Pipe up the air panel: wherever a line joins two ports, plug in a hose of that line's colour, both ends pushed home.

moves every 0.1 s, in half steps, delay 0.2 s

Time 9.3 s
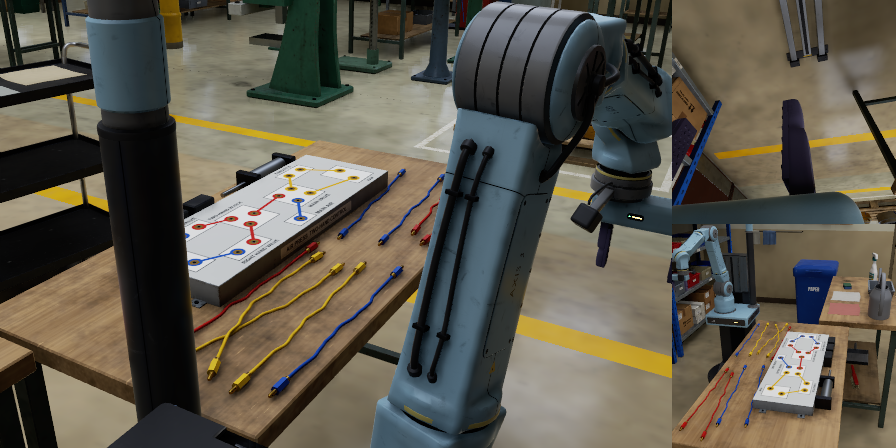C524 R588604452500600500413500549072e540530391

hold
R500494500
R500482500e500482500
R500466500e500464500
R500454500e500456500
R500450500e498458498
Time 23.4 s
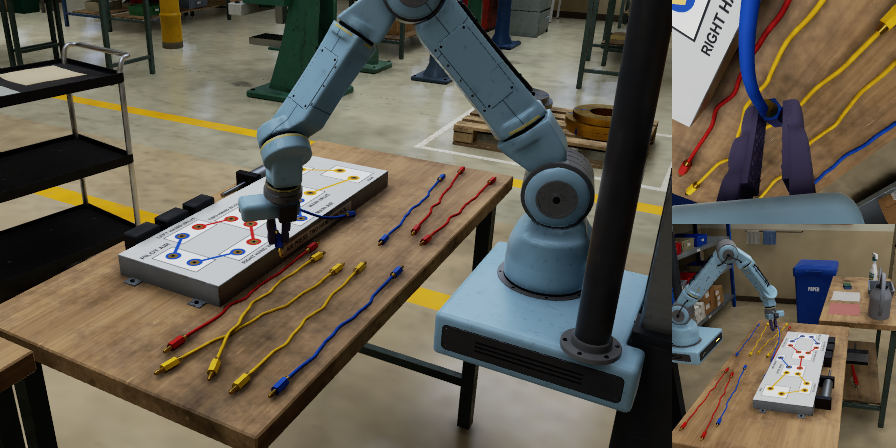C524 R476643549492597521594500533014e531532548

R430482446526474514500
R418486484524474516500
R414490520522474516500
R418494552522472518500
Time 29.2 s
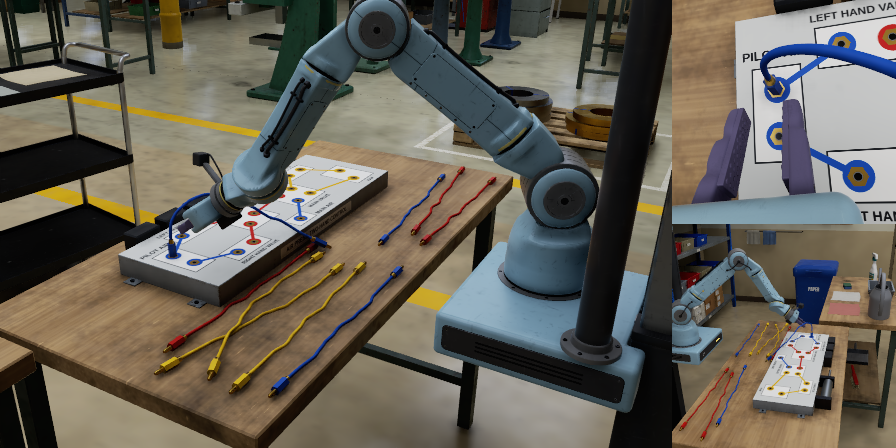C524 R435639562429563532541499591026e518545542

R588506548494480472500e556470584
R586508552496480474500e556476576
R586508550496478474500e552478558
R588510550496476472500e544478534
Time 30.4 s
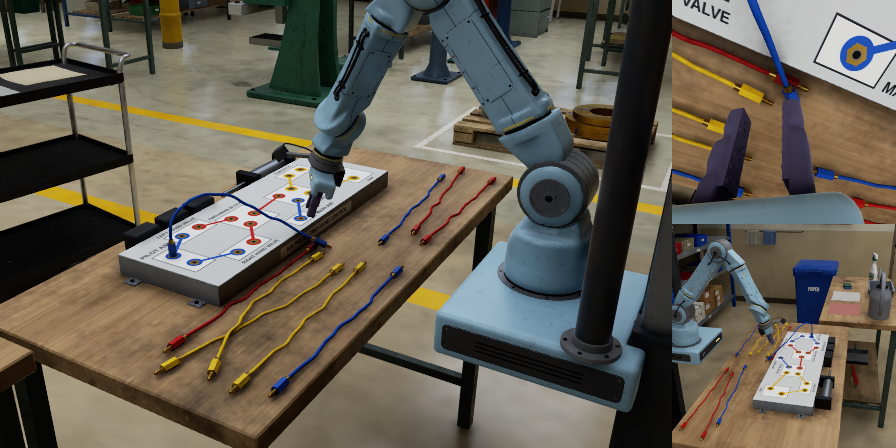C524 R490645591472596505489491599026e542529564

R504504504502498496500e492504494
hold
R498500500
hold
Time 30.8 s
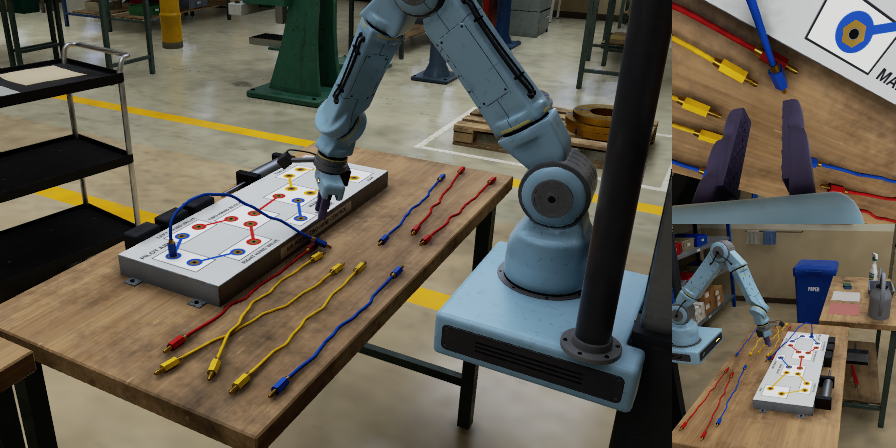C524 R493647593478598505482491598026e538530562

R498514502502502496500
R498542506508504488500e446534470
R496558508512506482500
R496556506512508480500
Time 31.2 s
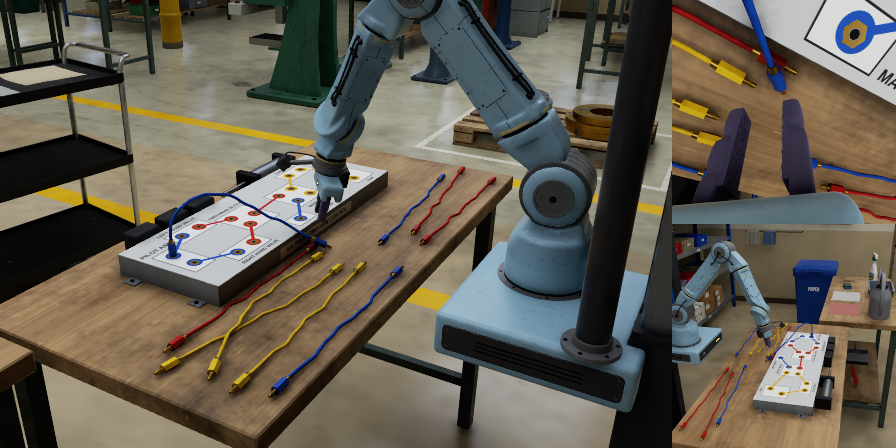C524 R493649594481598507483490598026e537531561

R500546506512506484500e436550450
R500536504510504488500e450544456
R498526502506502492500
R500520502
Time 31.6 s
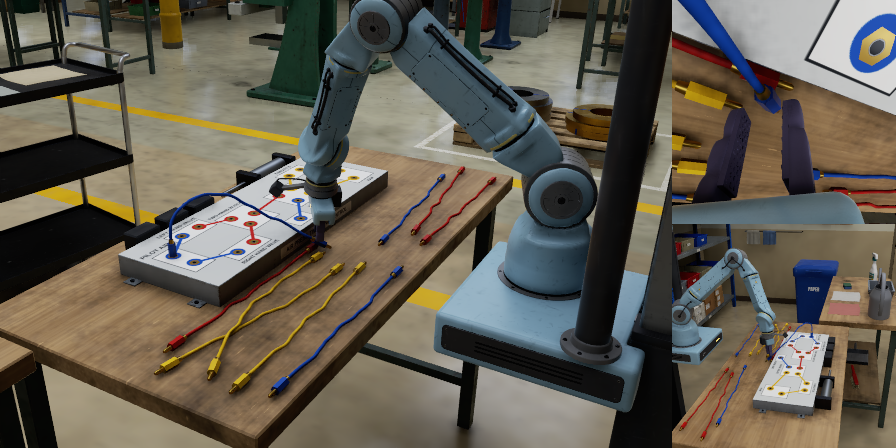C524 R492661595494599516486484598026e522542551

R502516502
R500512502
R500508502
R500504500
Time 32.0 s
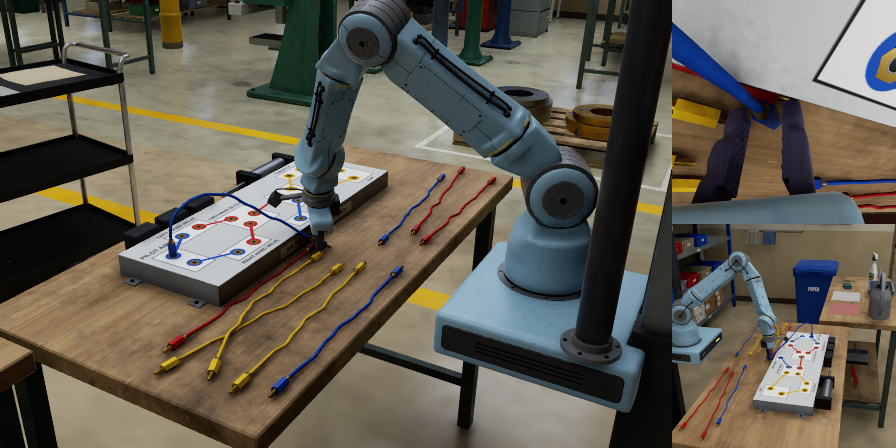C524 R492665595497598517486482597026e517547549

hold
R500500500500500498474
R500500500
hold
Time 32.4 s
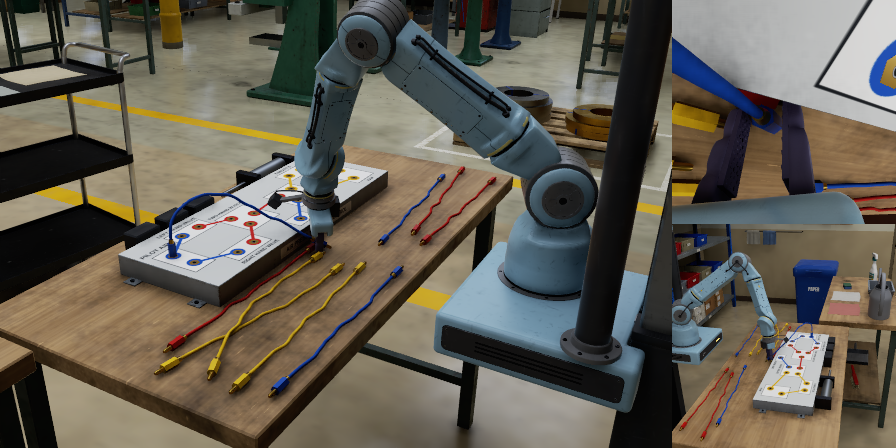C524 R492666596497598517486482597026e517548549

hold
hold
hold
hold
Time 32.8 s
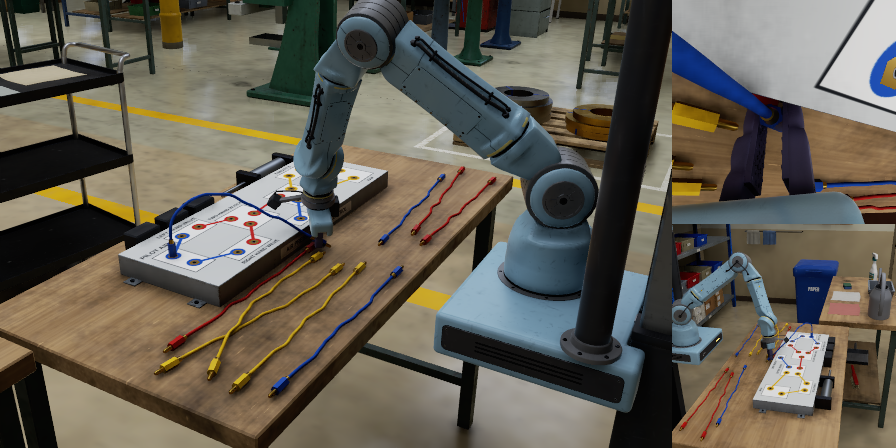C524 R492666596498598517486483597012e516548549

hold
R498476500498498506500
R494454500496492512500
R476440498492486520500
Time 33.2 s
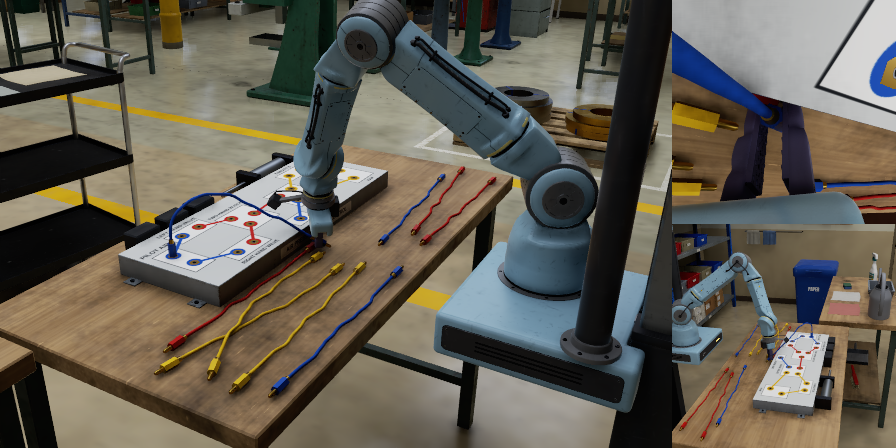C524 R492665595497598517486483597012e516548549

R452436496488482526500
R430438494486478528500
R420446492486478528500
R412454492484478528500
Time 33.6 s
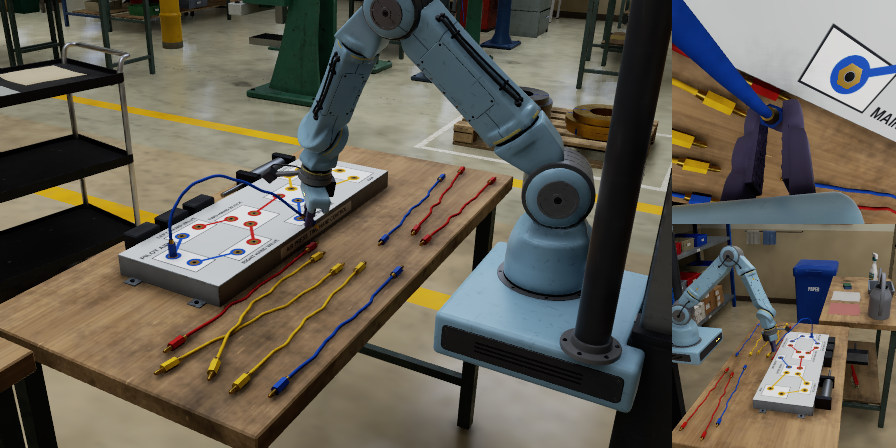C524 R485652595480597509477486596012e527538556

R408458492482478528500
R408464494482478528500
R406472492482476526500
R404480492482476526500
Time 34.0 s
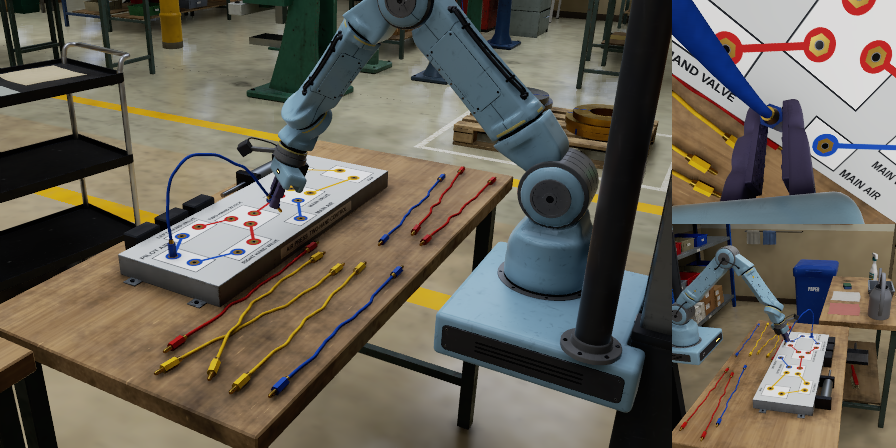C524 R465642593460591493464491593012e533536567

R402488490480478524500
R402496490480478524500
R404502490480476524500e468584558
R410512486478476522500
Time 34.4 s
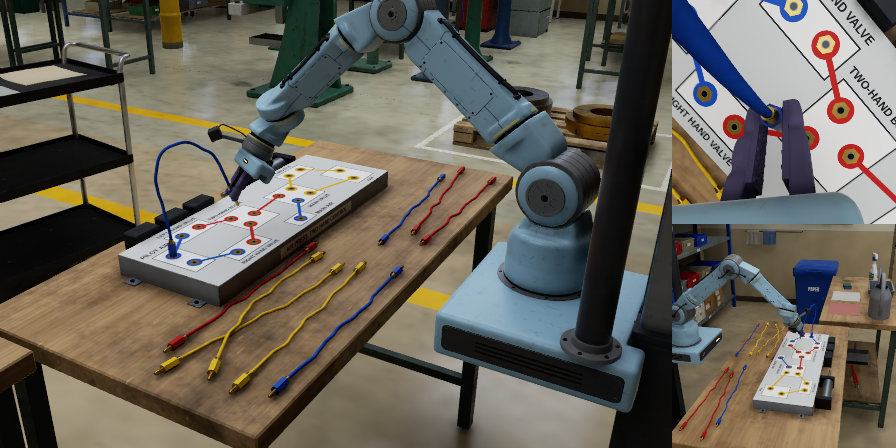C524 R444637591447580473449495586012e531546579

R418520484478476520500
R434526478478476520500
R456532478478480518500
R474532480486488512500
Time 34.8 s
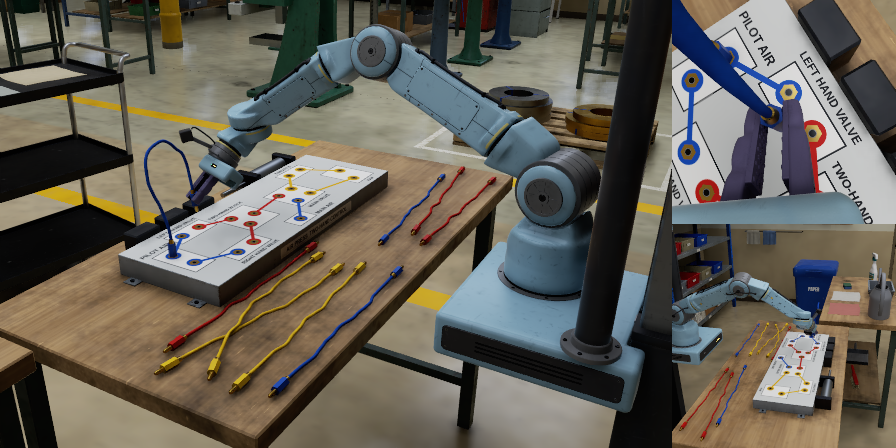C524 R425640588442565451434499575012e523565589

R482528482
R490514488
hold
R500502500
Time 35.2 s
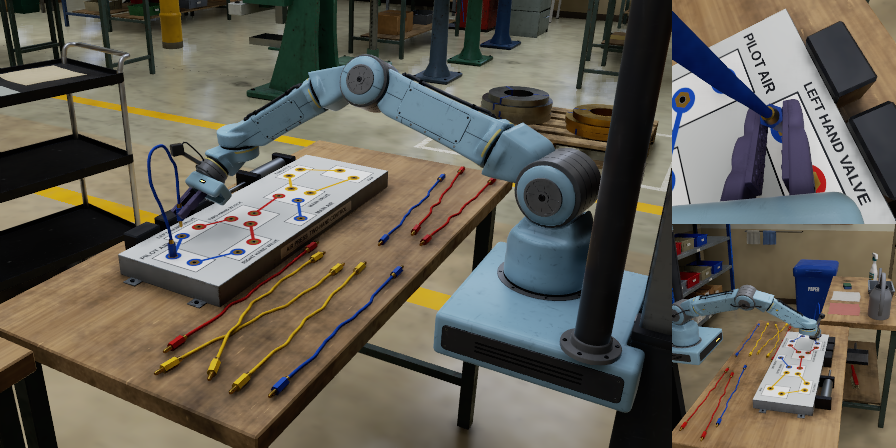C524 R419646584442557441429500570012e518580593

hold
hold
hold
R502506500
R504514500
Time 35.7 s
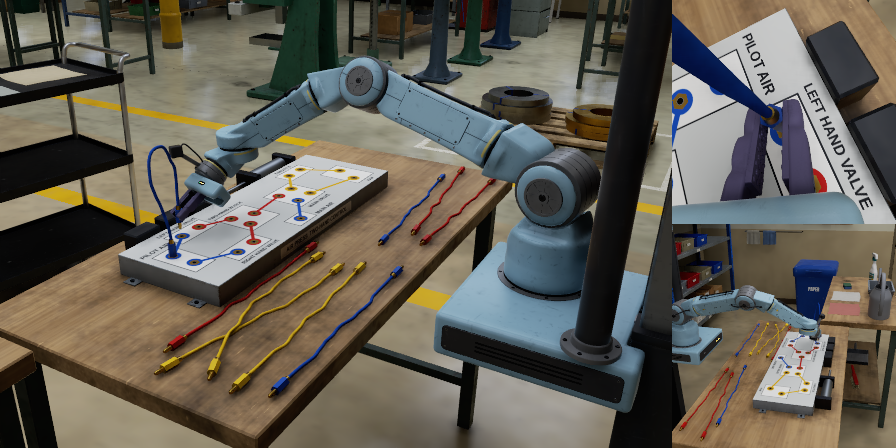C524 R419646584442557442429500570012e518581592

R504516500
R502514500
R500514500
R500516500
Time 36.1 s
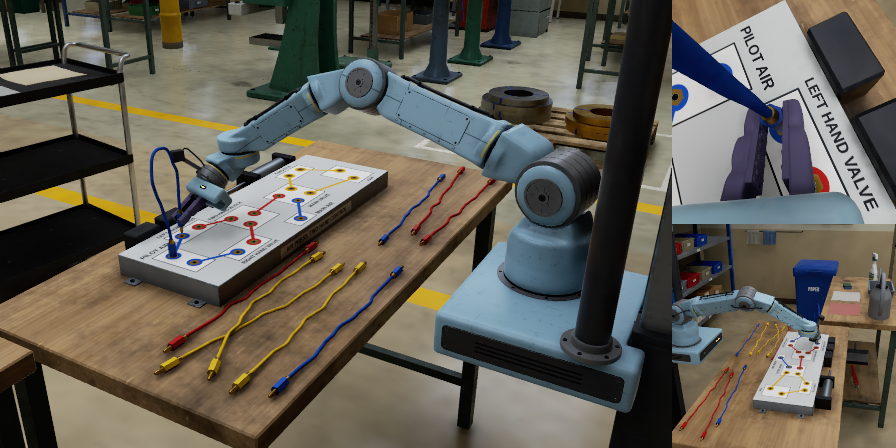C524 R420649584442557441429500570012e518582593

R500518500
R500516500
R500512500
hold
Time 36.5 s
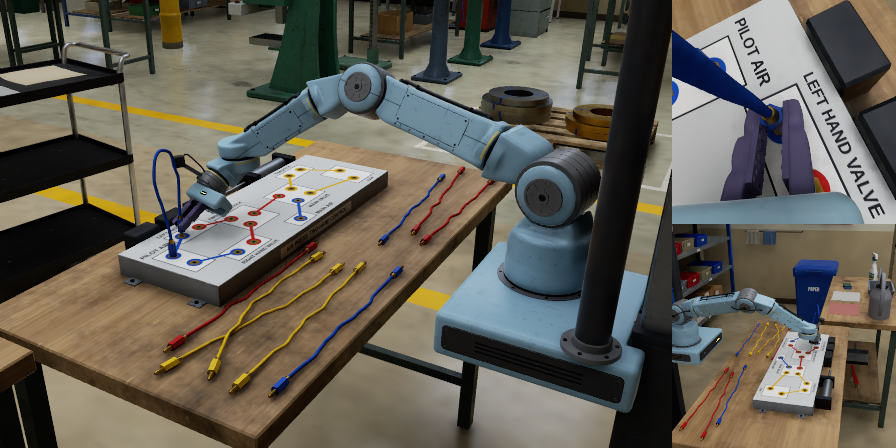C524 R420652584442556441429500570012e517584593

hold
R500508500
R500510500
R500518500
R502528500
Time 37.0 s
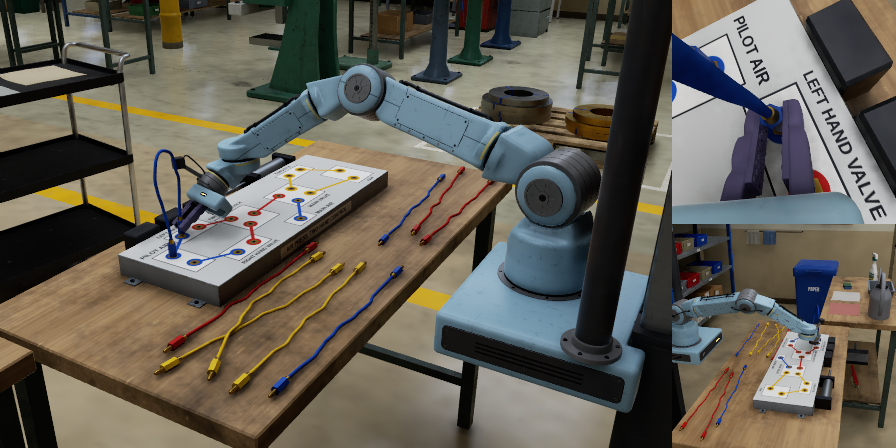C524 R420652584442556441429500570012e517585593

R502536500
R500546500
R500542500
R500538500
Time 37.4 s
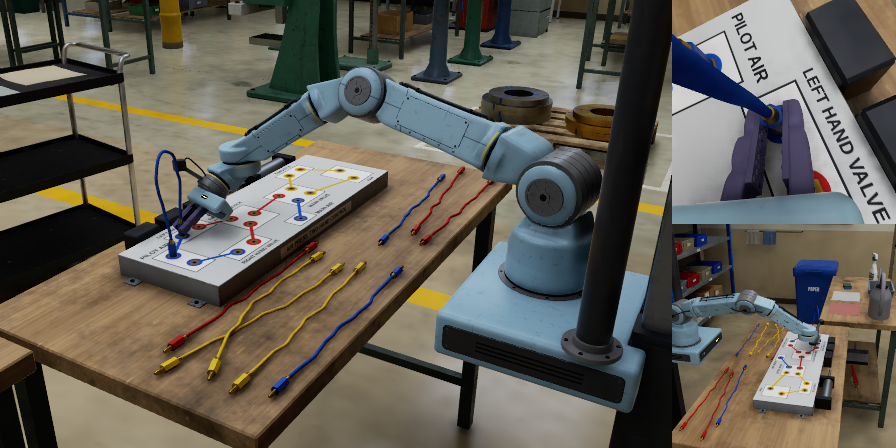C524 R420654584441555441429499570012e517587594

R500526500
R500512500
R500500500
R500490500
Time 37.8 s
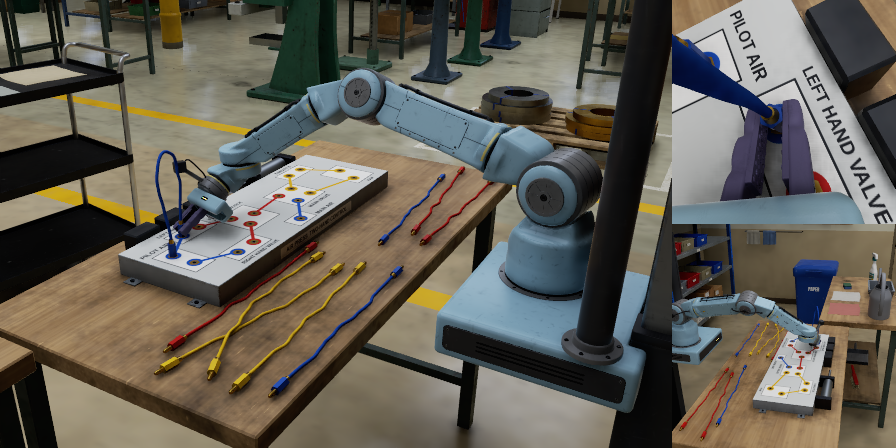C524 R420654584441555441429500570012e516587594

R502488500
hold
hold
R502488500498500502513
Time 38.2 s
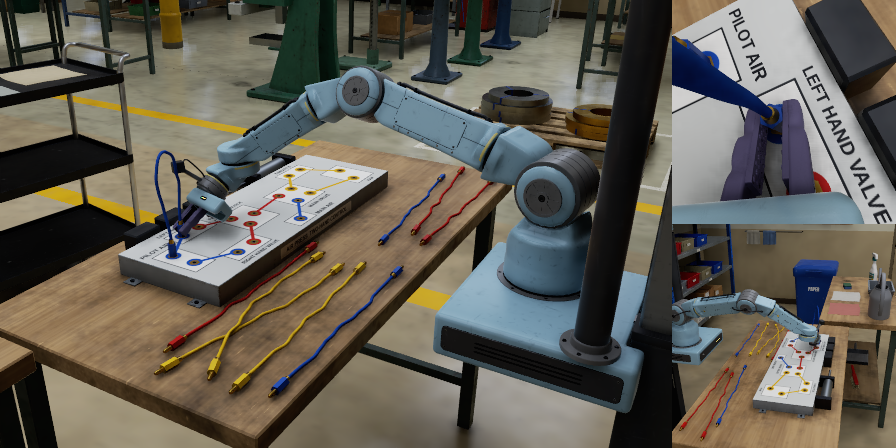C524 R419654584442557442429500570012e516586593

hold
hold
hold
R504490506
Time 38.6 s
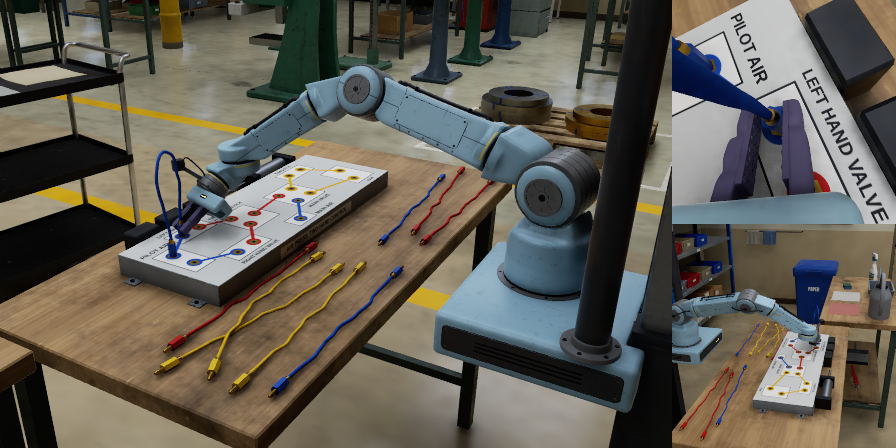C524 R419653584442556442429499570022e517585593

R510466516
R526444524506496494500
R544434526516492484500e524426490
R564444514524490478500e528408478
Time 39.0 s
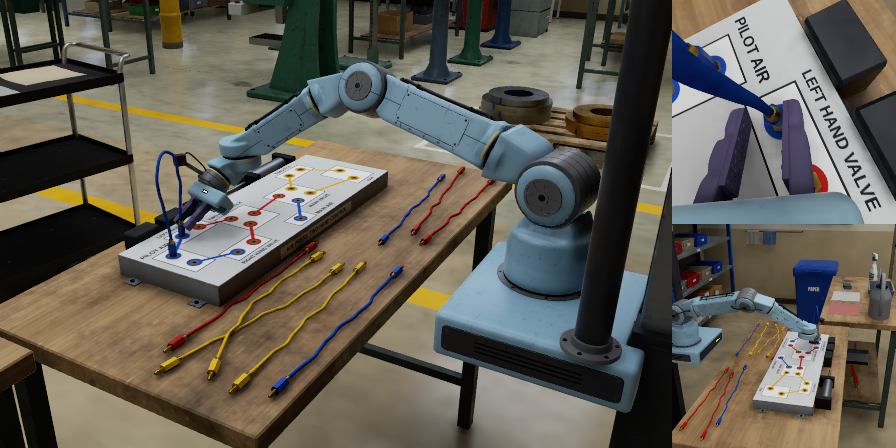C524 R420649586442556441429500570025e518583593

R588468494528488476500e532398466
R600490476528488476500e532400456
R604502468528488476500e530408448
R604508466530488476500e526416440
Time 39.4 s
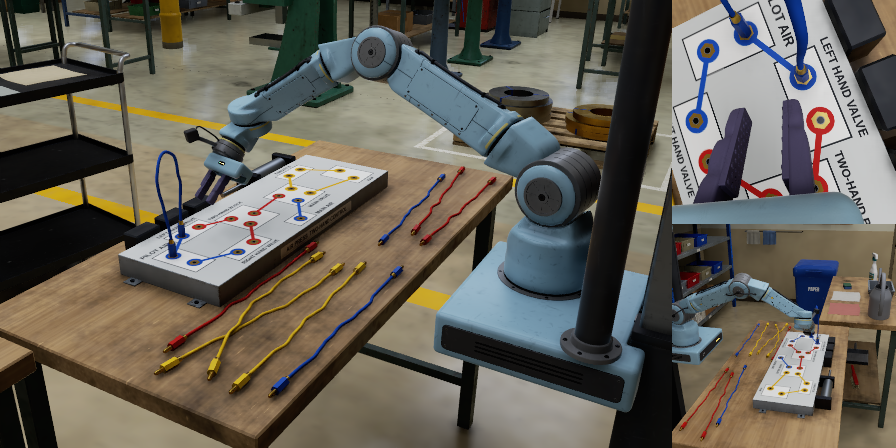C524 R435638588455573448424499565025e524563589

R604510466530488476500e524426436
R602508464530488478500
R602508464530488478500
R604508464532488478500e514446408
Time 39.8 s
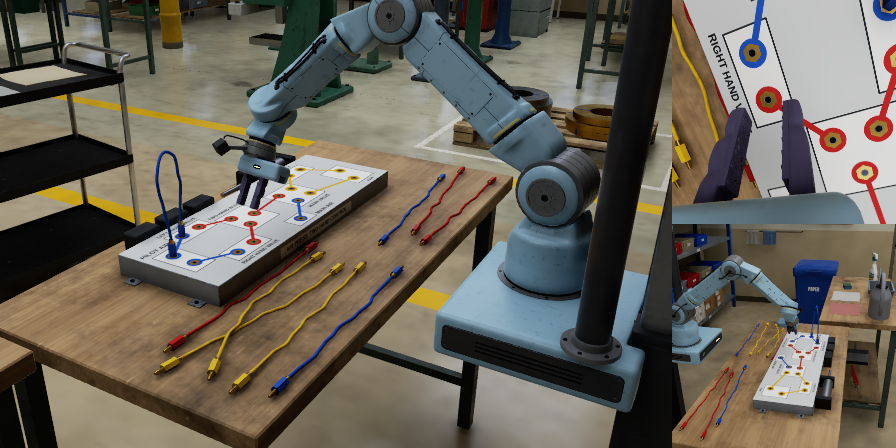C524 R460640580475590465418499557025e532541573

R602510466532488480500e510452394
R602512466532488480500e512460400
R604516466534486480500
R596524468534488482500
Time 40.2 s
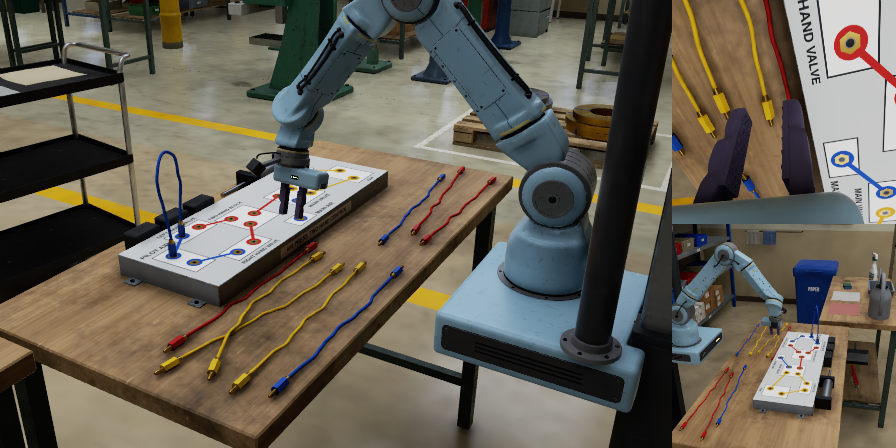C524 R480641574489598483414499551025e534532558

R584536470532490484500
R572544476530488484500
R552544482530488486500
R534538488528490488500
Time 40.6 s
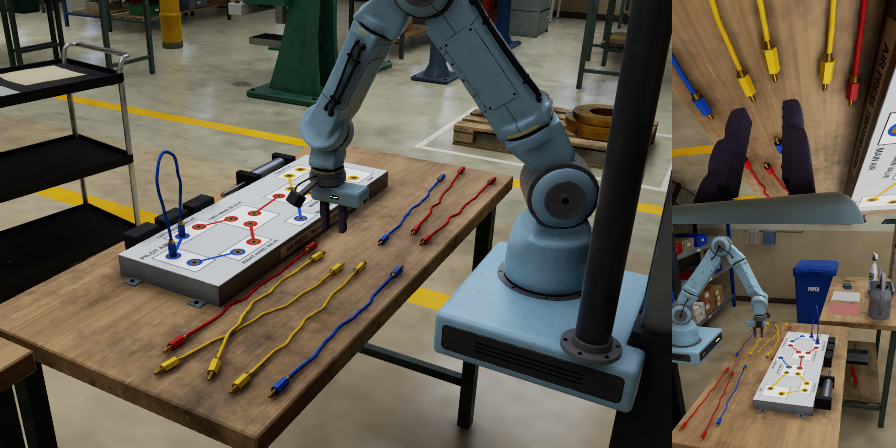C524 R501646567502600506410499543025e536528540

R518524492518494492500
hold
R502502502502500500500
hold
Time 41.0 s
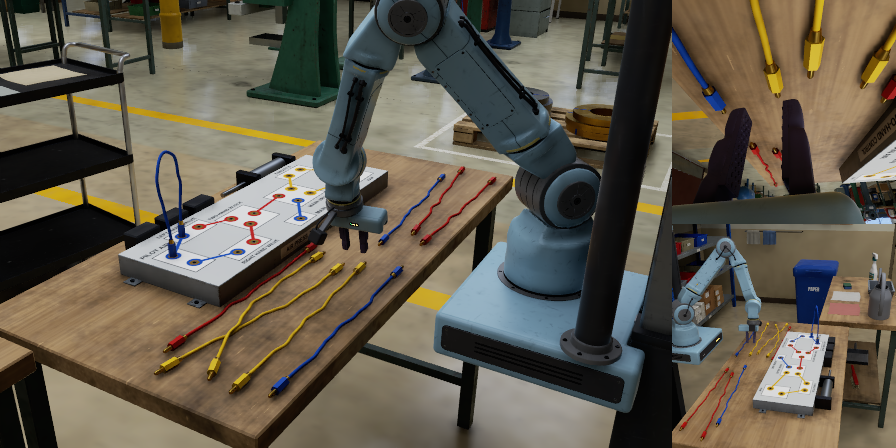C524 R509654564509596525407500537025e529534522

hold
R504520510512504494500e470538454
R508540520526508488500e446578412
R506544518532510484500e446596398
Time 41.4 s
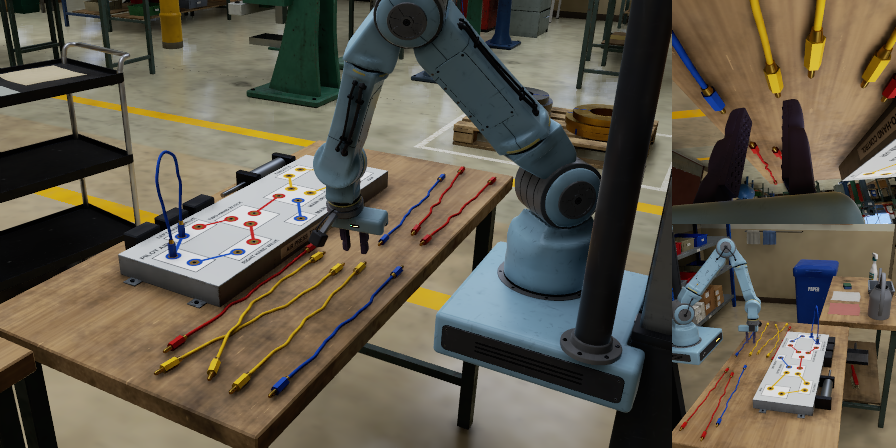C524 R509654564509596526407499537025e529534521

R506536516530510486500e458600402
R504530512522508490500e470582426
R504524508514504494500e480558456
R504520508e486536478
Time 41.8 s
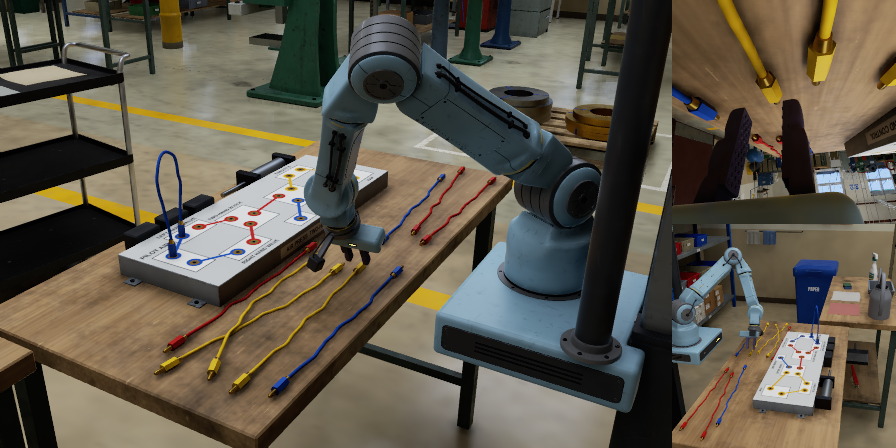C524 R511663568522587543410501543025e518553501

R502516504
R502512504
R502510502e496512494
Re498512492
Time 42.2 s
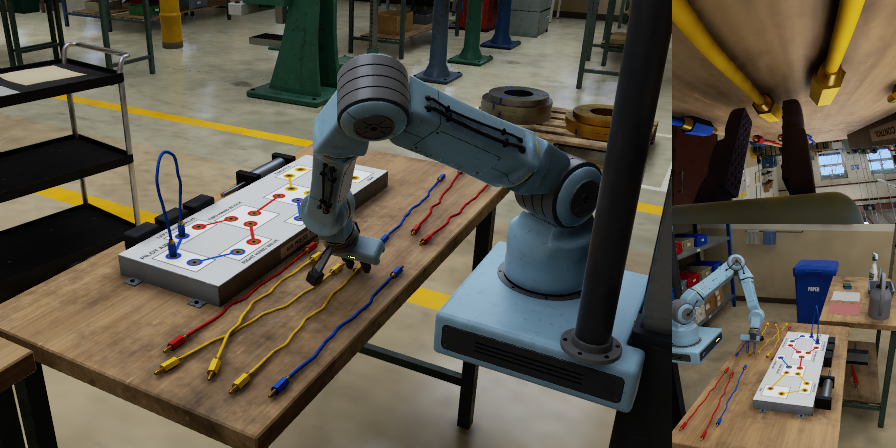C524 R511667569525584548411500545025e514562495

hold
R500502500500500500474
hold
hold
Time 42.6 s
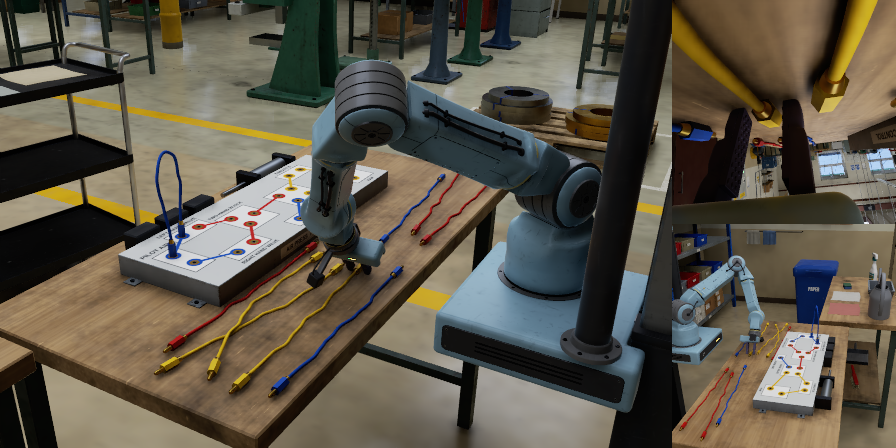C524 R512668570525584548411500545025e514564494

hold
hold
hold
hold
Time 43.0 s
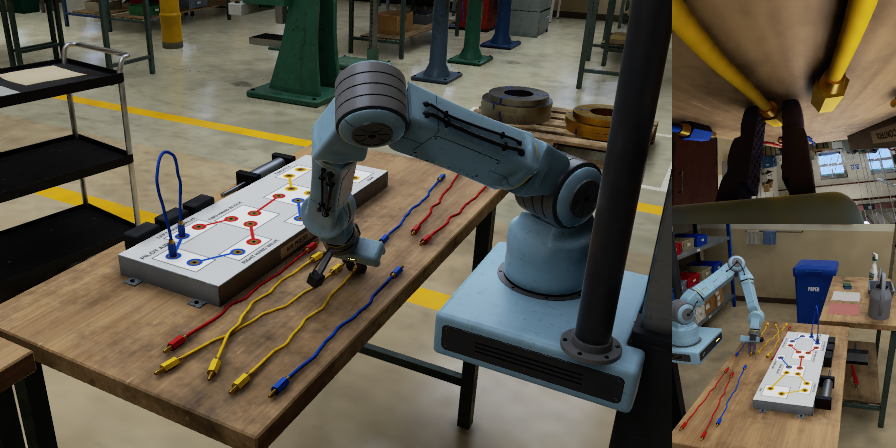C524 R512668570525584549411500545014e514564494

hold
R500478500496504502500
R502454506492508504500e518460510
R516444534486512508500e516442546
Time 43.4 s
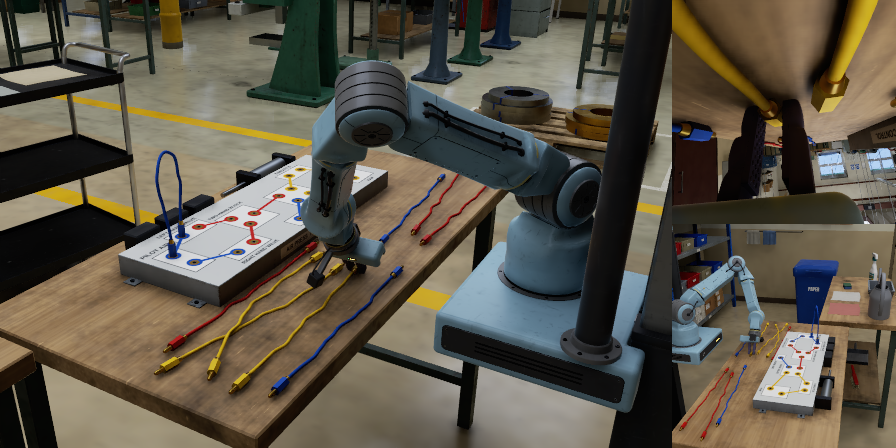C524 R512668570525584549411500545014e514564494

R530448560482514510500e512426594
R540460582480516512500e514422630
R544472588480516512500e516434642
R546478592480516514500e518454634
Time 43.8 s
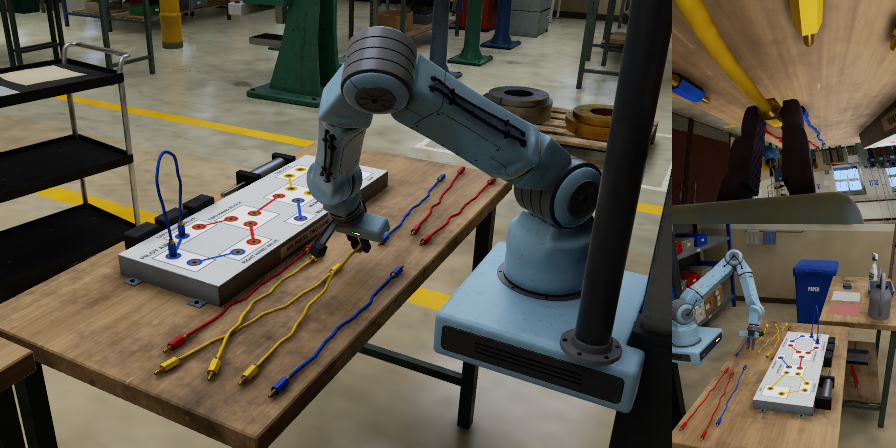C524 R515658577524589538415500552014e517552505

R546482592482516514500e518468620
R548482592482516514500e526474622
R546482594482516514500e538476622
R546482592484516516500e546480618
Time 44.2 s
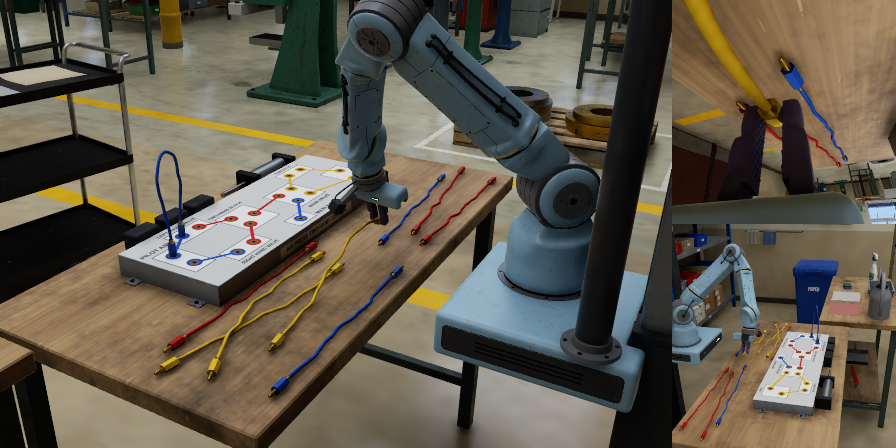C524 R525652596518596522422500562014e521541534

R546482592484516516500e548486612
R546484592484514518500e548496606
R548484594484516518500e550504600
R548482594484516518500
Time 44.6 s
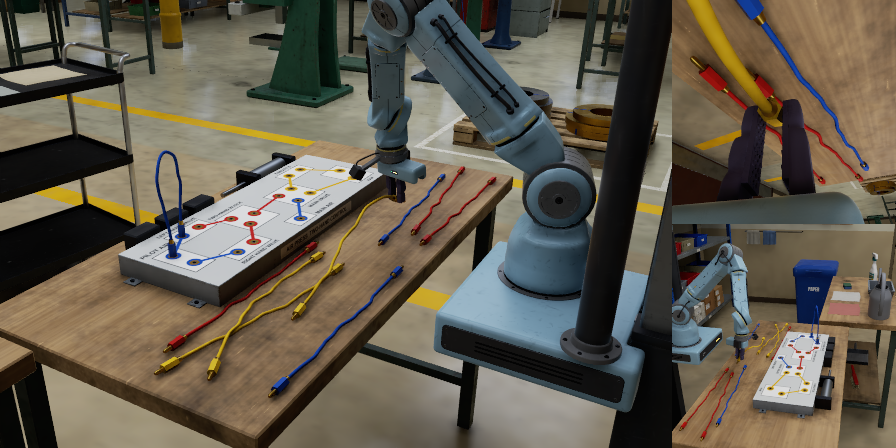C524 R535648617508599508430500571014e530536560

R548482594484516518500
R546484592486516518500
R546484592488516520500
R546482594488516520500
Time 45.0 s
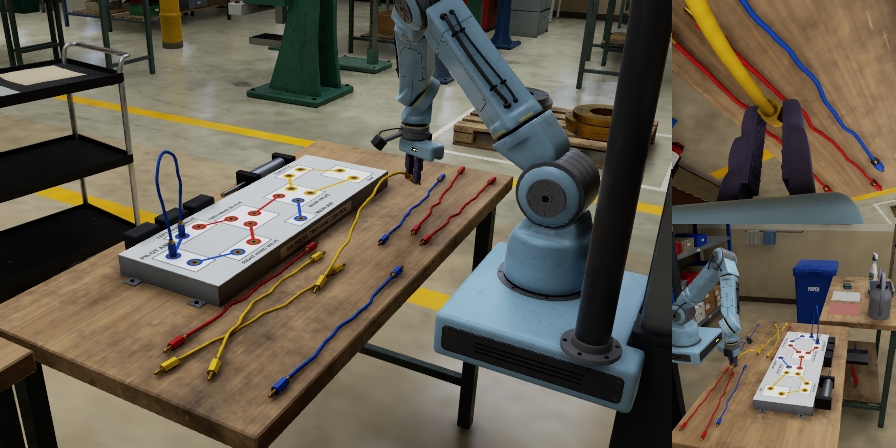C524 R546644637495600495439500579014e542538582

R542484596488516520500
R518484596488516520500
R490484594488516522500
R452490578490516522500
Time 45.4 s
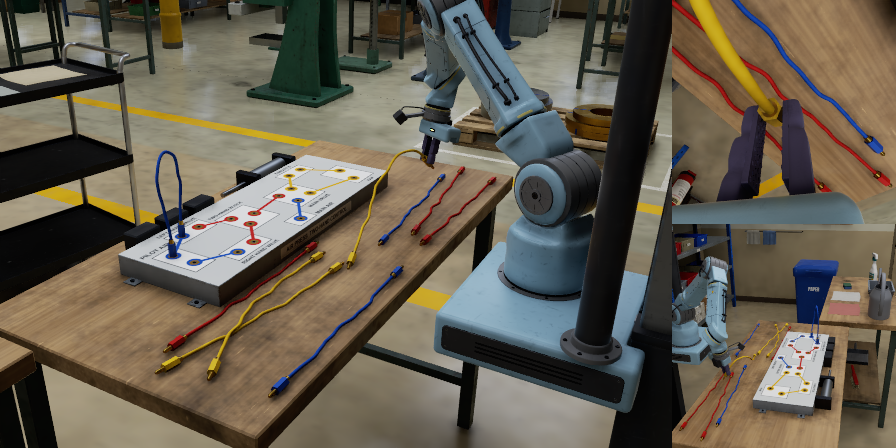C524 R555641658479597488449500586014e555544600

R418494554490518522500
R396496534492518524500
R392500524492518524500
R390502518492518524500
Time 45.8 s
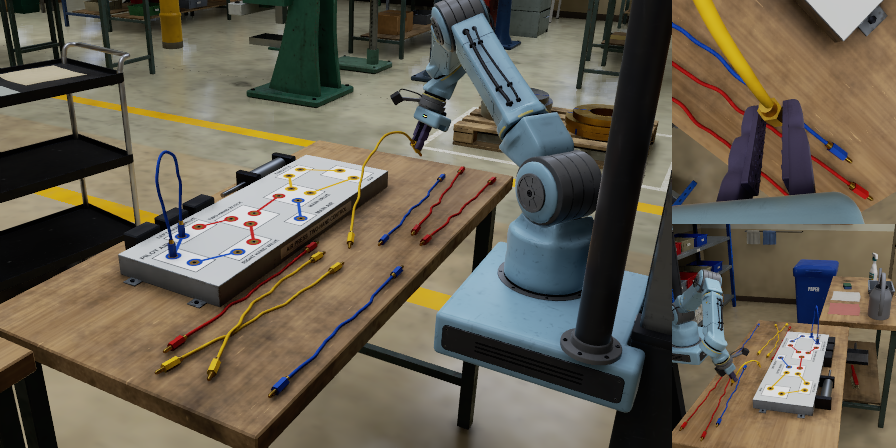C524 R547638675462591483460500592014e562555612

R388500516494516524500
R388500516494516524500
R388500518494518524500
R388502518496518524500
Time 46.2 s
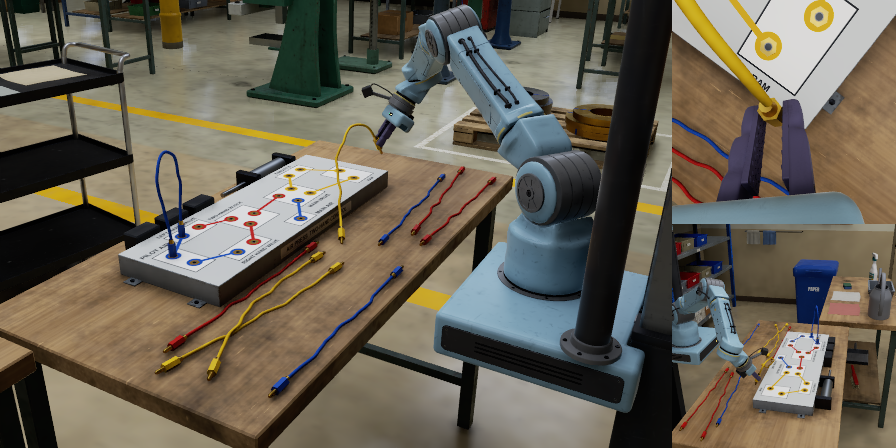C524 R523638680445582484473500596014e559562616

R390504516496518524500
R392508514496518524500
R394516512498516526500
R414524508498518526500
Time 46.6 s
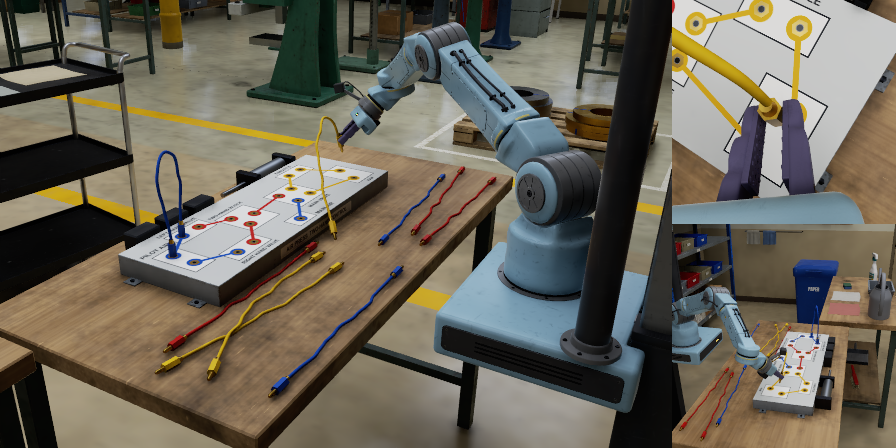C524 R497638686428568490487500599014e553573619

R438532504500518522500
R456532500500510514500
R468528496
R482518498
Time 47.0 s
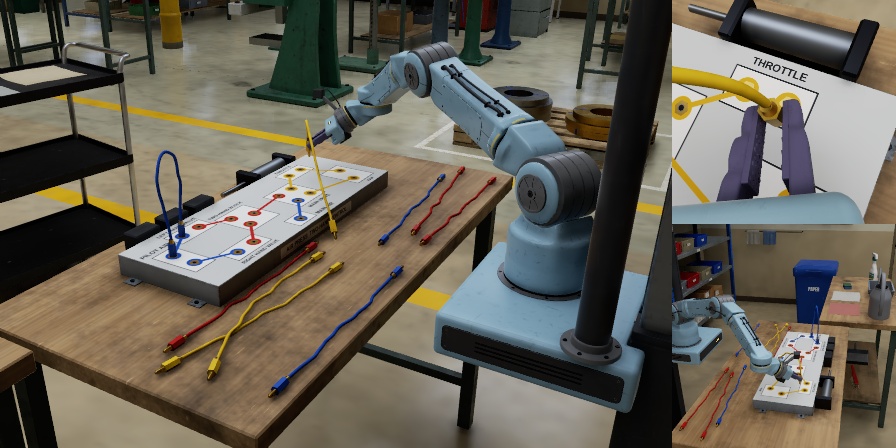C524 R482642688417556498498500600014e550580620

hold
hold
hold
R502508500
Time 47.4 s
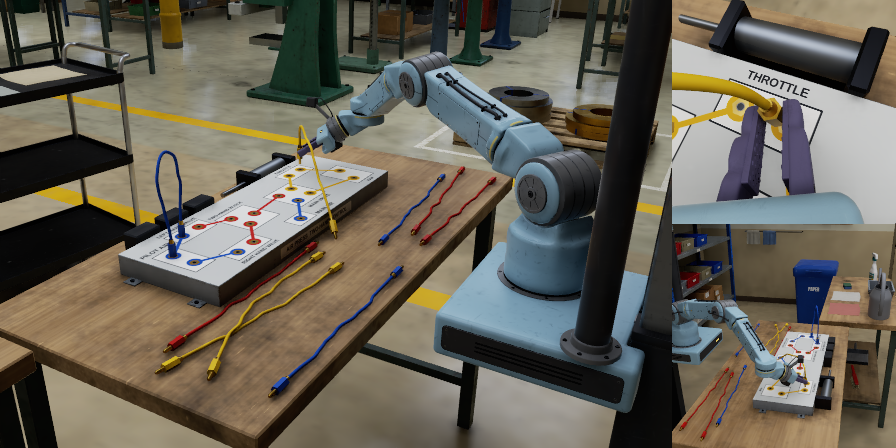C524 R477646687416554499499500600014e548584620

R502516500
R502516500
R500514500
R500514500
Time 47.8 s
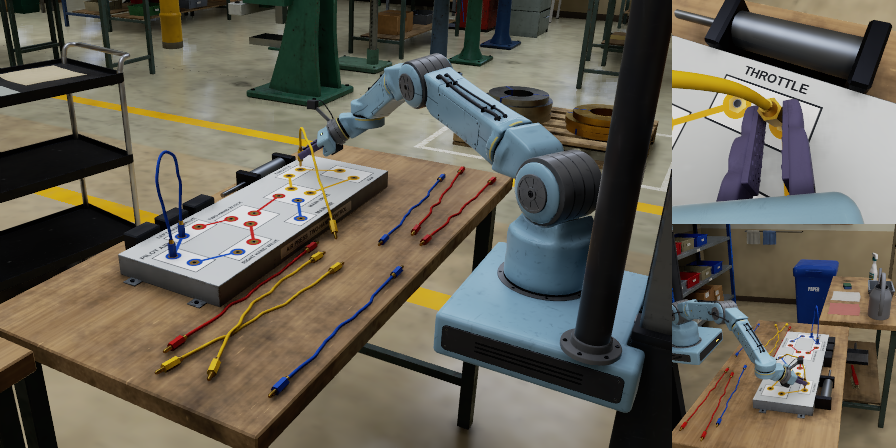C524 R478648687416554499499500600014e548585620

R500518500
R500518500
R500518498
R500516498
